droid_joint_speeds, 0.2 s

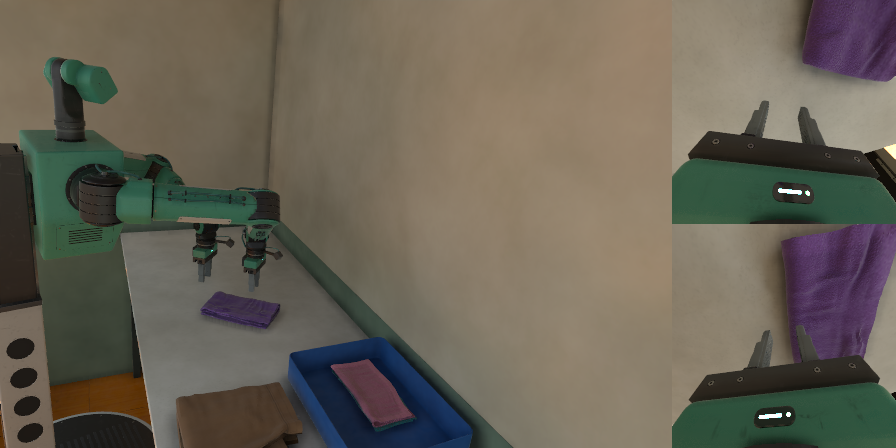R joints 87 18 -120 82 -89 59 114, 608 -77 70, -1 -1 -100, -75 -66 1, 35. L joints 75 28 -106 105 71 -71 33, 485 76 69, -2 -1 -100, -75 -66 2, 44. Torso joints 744. Base. Camera -205 -1481 889, 61 73 -32, 79 -61 11

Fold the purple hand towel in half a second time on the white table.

[-0.03, 0.03, 0.00, -0.15, 0.13, 0.14, -0.22, 0.51, -0.05, -0.12, 0.09, -0.20, 0.18, 0.04, -0.14, 0.51, 0.000, 0.000, 0.000, 0.00]
